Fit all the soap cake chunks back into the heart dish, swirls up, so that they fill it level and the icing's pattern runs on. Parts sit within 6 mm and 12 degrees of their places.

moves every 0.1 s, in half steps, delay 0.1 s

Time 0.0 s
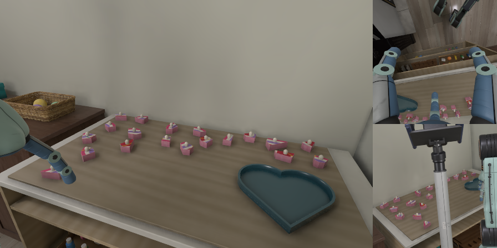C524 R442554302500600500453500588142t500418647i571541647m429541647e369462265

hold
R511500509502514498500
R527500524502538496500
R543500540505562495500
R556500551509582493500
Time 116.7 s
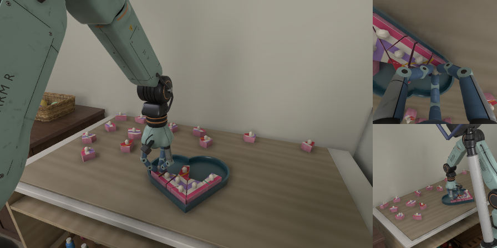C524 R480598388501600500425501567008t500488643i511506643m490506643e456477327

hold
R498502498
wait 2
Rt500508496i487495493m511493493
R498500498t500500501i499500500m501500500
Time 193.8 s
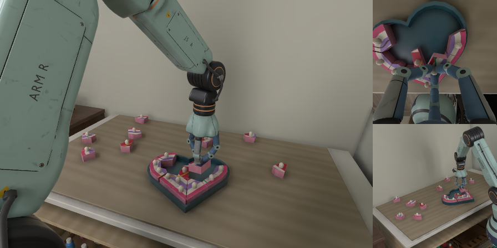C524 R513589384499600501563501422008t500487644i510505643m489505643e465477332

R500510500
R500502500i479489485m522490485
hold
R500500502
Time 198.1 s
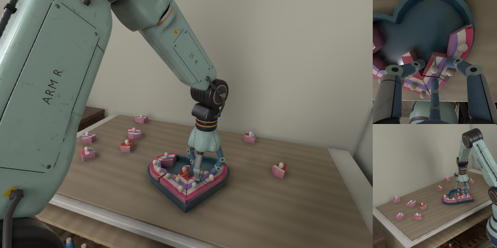C524 R513597384497600502564503423051t500469647i531518649m472517648e468479335

R553474511500498500500i490494498m510494500
R586486519t500506500i490494498m505497500
R610496526t500503500i492495499m505497500
R622498527498500498500t500504499i494497498m504498498
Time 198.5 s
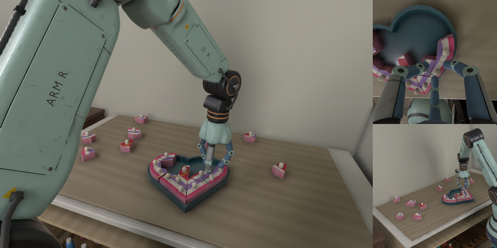C524 R524592386497600502565503424032t500478647i523513648m479512647e473481335

R622500527500498496500t500508497i491495496m509495496
R624500528500498496500t500500499i499499500m502499500
R622502527t500497501
R623502530500498496500
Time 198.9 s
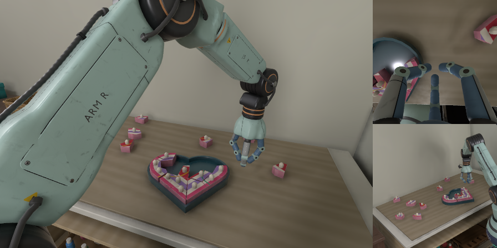C524 R554592393498600501565502424020t500482645i516509646m484509645e496498342

R620504527
R600508523
R576516518502500496500
R547516512
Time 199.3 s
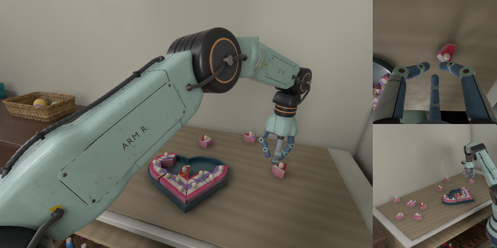C524 R575593398499600500566501425024t500479647i517510647m483510647e509515344

R521510507
R508504503
R502502502
hold
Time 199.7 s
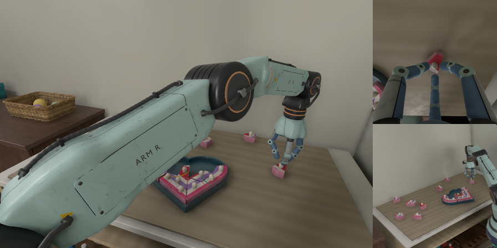C524 R582595400500600501566501425024t500479647i517510647m483510647e514525344

hold
hold
R498516498
R497530496502498500500t500501500i499499500m501499500
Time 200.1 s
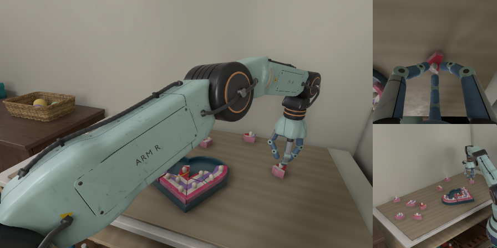C524 R582597400500600501566501425024t500479647i517510647m483510647e514525344

R497530496t500505499i494497498m505497498
R498522498t500501500i499500500m501500500
R500512502t500501500
Ri502501501
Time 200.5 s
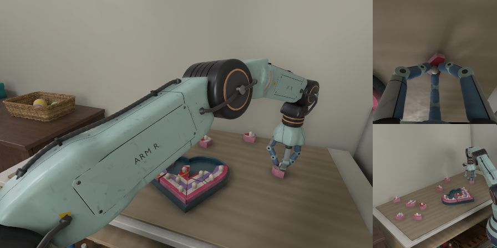C524 R581601399500600502567502426018t500482646i514508646m486508645e514524344

Rt500505500i498498501m502499501
hold
Rt500500499i497498501
Rt500500499i496497500m503498500
Rm503498500
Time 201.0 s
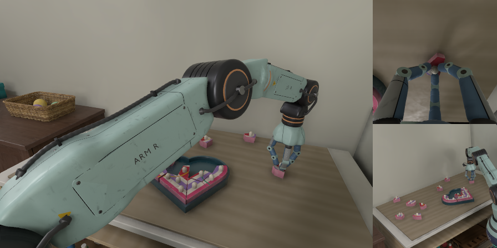C524 R581600399501600502567501426016t500483647i513508646m487508646e514524344

R500510500i501500500m503498501
Rt500505498i494497497m505498498
Rt500514493i483491489m515492490
Rt500521489i475486482m523487483
Rt500519490i477487484m521488485
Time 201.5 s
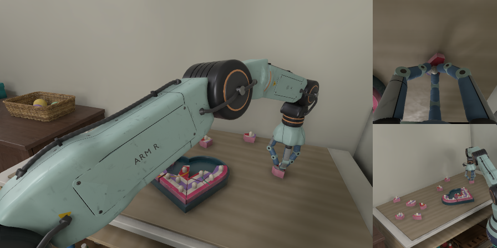C524 R581601399500600502567502426008t500485645i509506645m491506645e514524344

Rt500517491i479487485m520488485
Rt500518491i478486484m521487485
Rt500518490i477486483m522487484
Rt500519490i477485482m522486483
Rt500520489i476485481m523486482
R496496500
R488478499
R462462499500496500500
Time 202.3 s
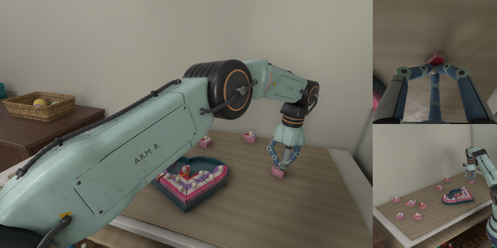C524 R581601399500600503567502426007t500486645i509506645m491506644e514524344

R422460496500492500500
R394462493500490500500
R386464492500490500500
R388466492498490500500
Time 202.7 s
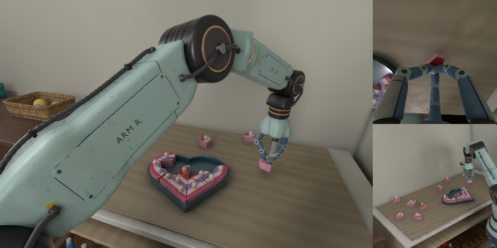C524 R566593398500600503570502429007t500486645i509506645m491506644e501505343

R386466494498490502500
R384472493500490502500
R384486493500490502500
R382494493498490502500
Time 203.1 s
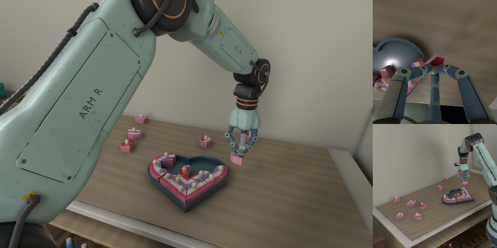C524 R541586396500600503576502435007t500486645i509506645m491506644e483488340

R380498493498490502500
R382500493500488502500
R382500493500488502500
R390500494500490502500i477484481
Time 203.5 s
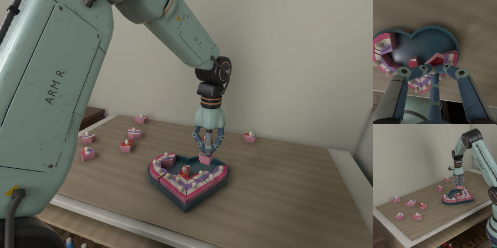C524 R512586394500600503581502442007t500486645i509506645m491506644e463477333

R400504495500492502500
R428514497500494502500
R466528498
R490528499
